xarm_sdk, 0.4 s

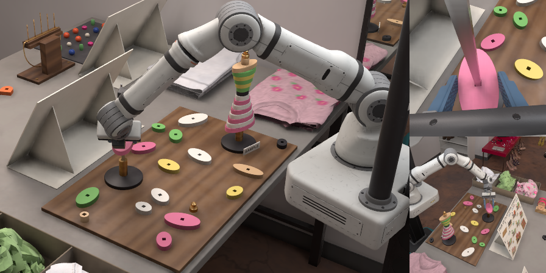R 589 366 148, 50 -51 -70, -72 -69 -1, 57. Camera -638 1394 1144, 57 -63 -52, -73 -69 4
arm.set_servo_cartesian([588.8, 366.4, 147.9, -179.5, -45.4, -46.7])
arm.set_gripper_position(440)

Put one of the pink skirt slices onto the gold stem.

arm.set_servo_cartesian([589.1, 367.9, 103.2, -179.5, -45.4, -46.3])
arm.set_gripper_position(364)
